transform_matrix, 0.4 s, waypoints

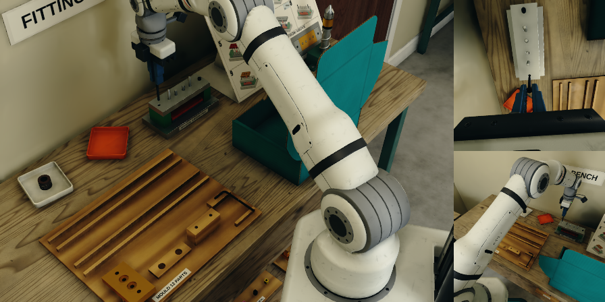R 582 -456 1018, 0 -1 -100, -87 49 -1, 9. Base. Camera 137 646 1913, 17 -69 -70, -97 -23 0
matrix: -0.490 -0.872 0.005 0.582 -0.872 0.490 -0.007 -0.456 0.003 -0.008 -1.000 1.018; gripper: 0.009
base: 0.000 0.000 0.000

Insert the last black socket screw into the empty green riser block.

matrix: -0.490 -0.872 0.006 0.582 -0.872 0.490 -0.007 -0.456 0.003 -0.009 -1.000 1.007; gripper: 0.000
